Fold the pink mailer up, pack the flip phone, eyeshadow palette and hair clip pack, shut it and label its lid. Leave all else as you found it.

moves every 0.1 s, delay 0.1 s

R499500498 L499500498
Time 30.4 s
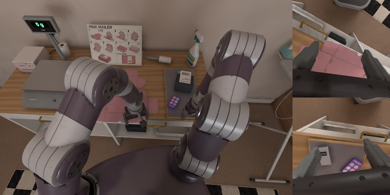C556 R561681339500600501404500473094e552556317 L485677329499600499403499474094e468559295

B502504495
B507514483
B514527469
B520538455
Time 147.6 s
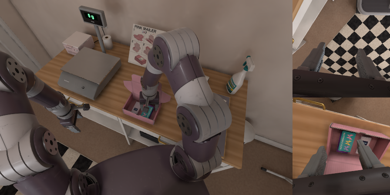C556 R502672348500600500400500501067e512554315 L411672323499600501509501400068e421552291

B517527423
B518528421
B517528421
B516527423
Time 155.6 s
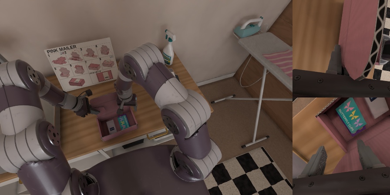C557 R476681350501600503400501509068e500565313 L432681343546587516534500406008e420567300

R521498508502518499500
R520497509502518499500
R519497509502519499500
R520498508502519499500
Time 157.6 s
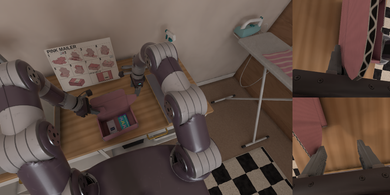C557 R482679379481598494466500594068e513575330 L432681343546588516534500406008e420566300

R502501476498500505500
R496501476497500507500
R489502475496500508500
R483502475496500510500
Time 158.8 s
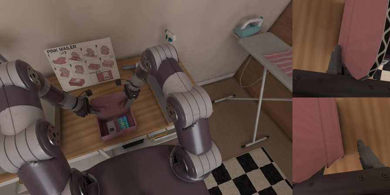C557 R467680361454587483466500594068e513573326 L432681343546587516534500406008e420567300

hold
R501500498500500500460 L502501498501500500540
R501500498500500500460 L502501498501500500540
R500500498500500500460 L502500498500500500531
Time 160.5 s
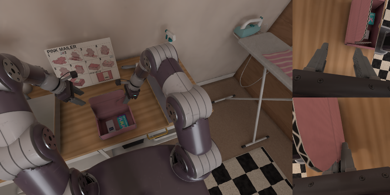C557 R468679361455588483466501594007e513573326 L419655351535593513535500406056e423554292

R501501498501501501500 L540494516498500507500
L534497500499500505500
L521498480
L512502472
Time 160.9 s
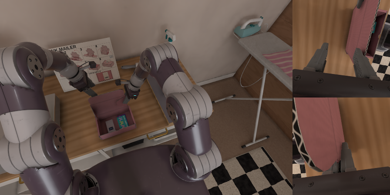C557 R467679361454587484466500594007e512573326 L433652358524597509534500406056e434552294

L510506473
L509513476499500499500
L508520478
L506524482
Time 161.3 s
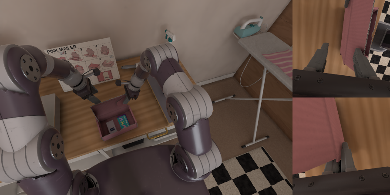C557 R467680361454587484465498594008e512573326 L437654348524597510535501406055e436547289

L503524487499500500500
L501520491
L501516494
L501511496
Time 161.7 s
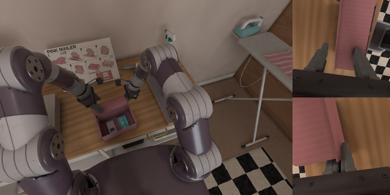C557 R467680361454587484465499594008e512573326 L439662343524597510535500406055e436550291

hold
L500504498
hold
hold
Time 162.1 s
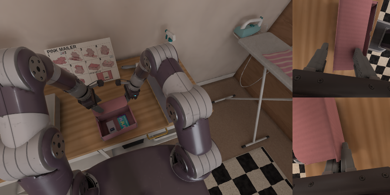C557 R467680361454587483465499594008e512573326 L439665343524597509535500406056e436551293

R501500499500501500540 L500502498500500500493
R501500499500501500540
R500500498499501500540
hold
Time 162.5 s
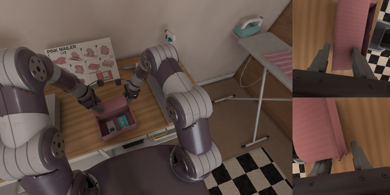C557 R467679361454587484465499594048e512573326 L439665343524597508535500406049e436551293

hold
hold
R501498498
R508488501501499500500
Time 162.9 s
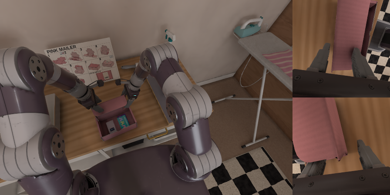C557 R467679361455587483466500594068e512574326 L439665343524597508535500406049e436551293

R515475506501497499500
R519465511501496497500
R517465516502495495500
R501487523505496490500
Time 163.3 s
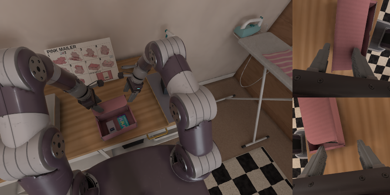C557 R474668366458589483462500592068e516567325 L439665343524597508535500406049e436551293

R481512528506498485500 L500503498
R469527525506499485500 L501504494501496500500
R465532517507500487500 L502507489500493500500
R463533503505500491500 L505514483500495501500
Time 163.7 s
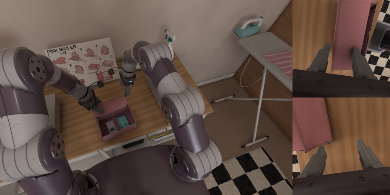C557 R465673377477597489459501591068e508574328 L440665341523597510538500408049e436551292

R462534490504500495500 L509520479500498502500
R462534482 L511523477502500502500
R463532479 L510523478506500501500
R471525481 L507517483510500501500
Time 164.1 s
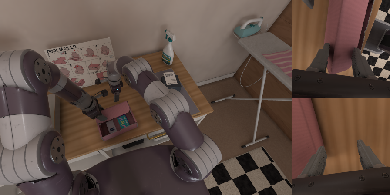C557 R448687374485599492459501591068e494589328 L443673333521597512541503409049e438552292

R479519484e491536504 L505513487513501501500e499520494
R483516485 L505511488514501501500
R485517484 L504510489514501501500
R488514481 L504508490512501501500
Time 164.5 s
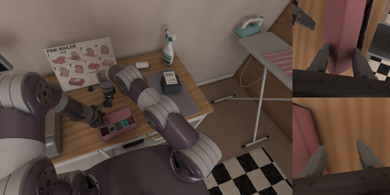C557 R438695369485599492459501591068e487597326 L445677329520593531540521411050e440557282

R493513476 L503506492508500501500
R499509477 L503505493506500500500
R503504482 L503506494505501500500
R505501490 L502508495e496512516
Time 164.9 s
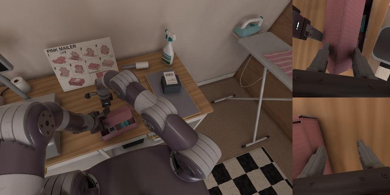C557 R435700361484598493459500591068e483598323 L446679327520588542539532414050e442564269

R504501494 L502511496501500501500
L503515496e495513526
L503515497e494513529
Re502521506 L503517497e494515529
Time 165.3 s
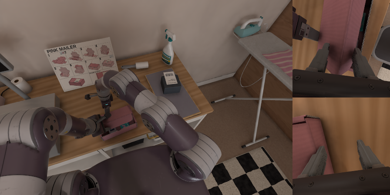C557 R435700361484598493459499591067e483597322 L446684326519588544538534414051e442568269

R504502497 L503517496499500499500e494515528
R511496502 L505511491494499500500
R519489509 L508506486489498501500
R528479517 L508507486485498501500
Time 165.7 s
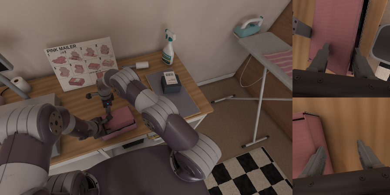C557 R438698362484598493459500591068e484596323 L447689324519590539539530413050e442571273

R535474518499500501500 L506509491483498500500
R532477513 L505510494485499499500
R525484506499500501500 L503510495488499500500
R514491500 L502507495493500500500
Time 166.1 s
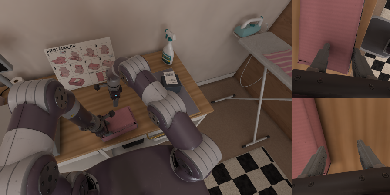C557 R450689369483598492459500591068e492586326 L448691321518597518541510409049e442567287

hold
hold
R514491498500500502500 L501505494496500500500
R528481500499500503500 L501508493492500500500
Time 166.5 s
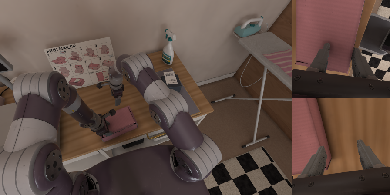C557 R453687369482598492459500591068e494583327 L449692321518597514541505409049e442567293

R533478503498500504500 L502511493491500500500
R534479503498500504500 L502512492491500500500
R538476501498500504500 L502511492
R541473501498500504500 L502511491
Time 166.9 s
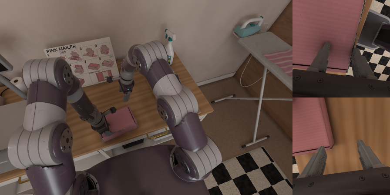C557 R468677370476597490459499591068e504572327 L448694320518598500541493409049e440567304

R535476500498500504500 L502508491500500500500
R525484499
R513493500499499501500
hold
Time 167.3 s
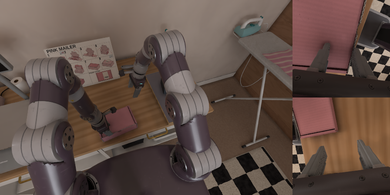C557 R481668372472595489459499591068e515563327 L448695321517599500541493409049e440568306

hold
hold
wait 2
R499500497
R498500497
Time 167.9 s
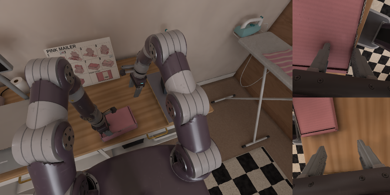C557 R481668372472595488459499591068e516563327 L448695321517599500541493409048e440568306

hold
hold
hold
R517502492501495499468 L501493491500500500512
R535502485503489498500 L499479492500503500500
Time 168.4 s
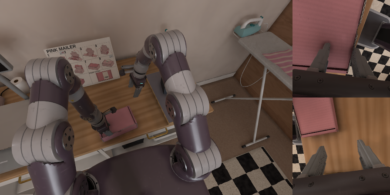C557 R481668371472595488459499591068e516563327 L448695321517599500541493409048e440568306

R545501482505485497500 L494479493501509501500
R551502480505483496500 L488486495502515502500
R553503479505482496500 L485492497502518501500
R552503480505482495500 L484496499502519501500
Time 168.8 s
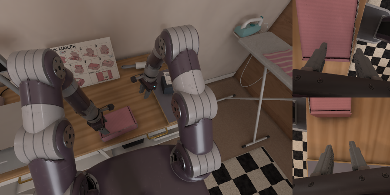C557 R499669364479597489441496581036e524558323 L444684322515599499528495404060e439558302

R552503480505482495500 L484497501503519502500
R553503480504482495500 L484496502503518502500
R553503480504482495500 L484495501502518501500
R552503480505482496500 L484495501502519502500
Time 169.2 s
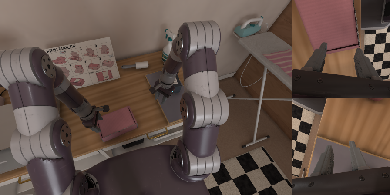C557 R522670356488599492421496561036e534553319 L436681323512599498500498400060e435556299

R552503480505482496500 L483495502502519502500
R552503481505483495500 L483495502502518502500
R547503483505484495500 L483496502502518502500
R539502485504486496500 L483496502502518502500
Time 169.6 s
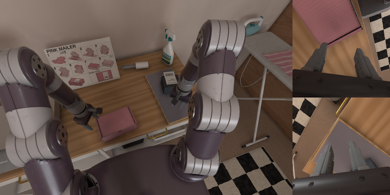C557 R545671348496600497408497538036e545550315 L428678325509600498472500404060e431555297

R523501490502492498500 L483495503502518502500
R508501495 L483495503502519502500
L483495502501519502500
L483495502501518502500
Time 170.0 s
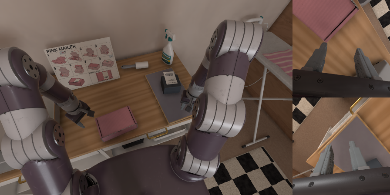C557 R555672344499600501403499526036e550550313 L420676327506600498445502416060e428554296

L482494502502518502500
L483494502502518502500
R501501498500500500500 L483495503502518502500
L483495503502518503500
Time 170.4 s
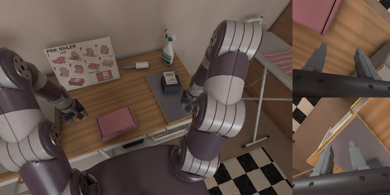C557 R556672344500600500403499526036e550550313 L413673329503600499424502435060e425553293

L485496502501516502500
L489496501501513502500
R501500498 L494498499501507501500
R501500498
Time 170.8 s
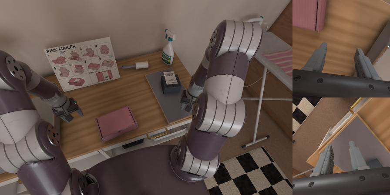C557 R556672344500600500403500526036e551550313 L406671330500600501410500456060e423552292

hold
hold
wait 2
R501501498 L500501497
L499501497
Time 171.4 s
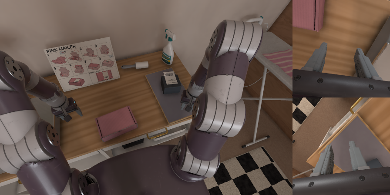C557 R556672344500600500403500526036e550550313 L406671330500600501410500457060e423552292

hold
L500501498
hold
B500500501
B499500507
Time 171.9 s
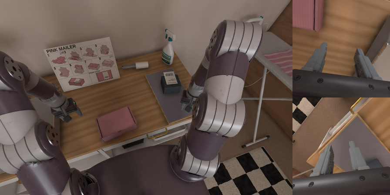C557 R556672344500600500403500526036e551550313 L405671330500600501410500457060e423552292

B498499517
R501500498 B496498529
B494497541
B493496551
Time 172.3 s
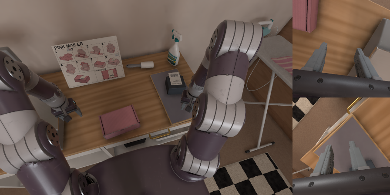C557 R556672344500600500403500526036e552550312 L405671330500600501410500457060e423552293

B492496560
B491496566
B490495571
B489494574
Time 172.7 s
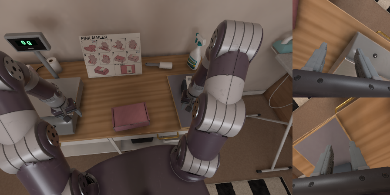C557 R556672344500600500403500526036e552550312 L405671330500600501410500457060e424552294

B489494575
B490495573
B491495569
B492496564
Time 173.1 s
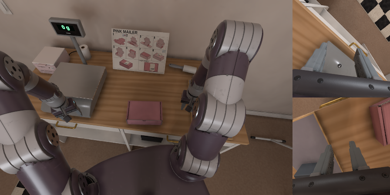C557 R556672345500600500403500526036e552550312 L405671330500600501410501457060e423552294

B491497558
B491498549
B494498537
B497499524
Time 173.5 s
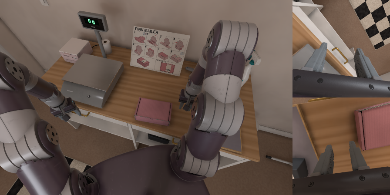C556 R551672347499600500403499526036e544550317 L401671333500600501410500457060e416555298

B499499511
B501498506
B502496511
B503493524
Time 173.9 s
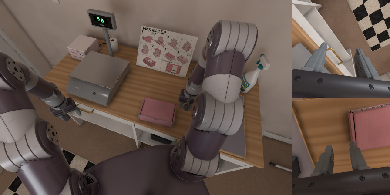C556 R552672347499600500403499526036e545551317 L401671333500600501410500457060e416555296

B504491537
B506489548
B507487557
B507485564
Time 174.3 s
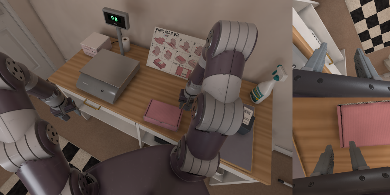C556 R552672347499600500403499526036e546551315 L401671333500600501410500457060e417555297

B507483569
B508482573
B508483574
B508483574
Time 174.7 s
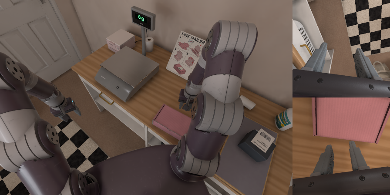C556 R550672348499600500403499526036e541550316 L399670334499600502410500457060e413555299

B508484571
B508485566
B507487558
B506489549
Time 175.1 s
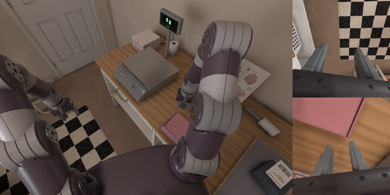C556 R547672350500600500403500525036e539550318 L397671335500600501410501457060e411557300

B504491539
B502493527
B501496515
hold
